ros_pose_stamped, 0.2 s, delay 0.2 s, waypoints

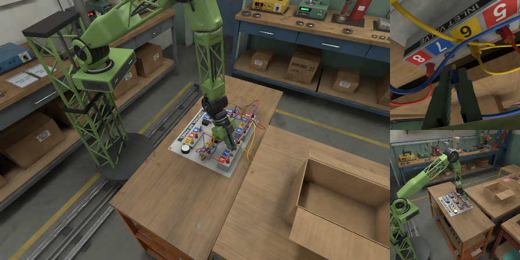R 839 -312 100, 44 -33 -84, 62 79 1, 13. Base. Camera 768 -945 883, -12 67 -73, 99 17 0
pose: {position: {x: 0.8387, y: -0.3119, z: 0.0998}, orientation: {x: 0.313, y: 0.905, z: -0.089, w: 0.272}}
gripper: {position: 0.0130}
base: {forward: 0.0000, left: 0.0000, turn_left: 0.000}

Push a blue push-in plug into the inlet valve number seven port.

pose: {position: {x: 0.8398, y: -0.3186, z: 0.0830}, orientation: {x: 0.312, y: 0.905, z: -0.093, w: 0.274}}
gripper: {position: 0.0002}
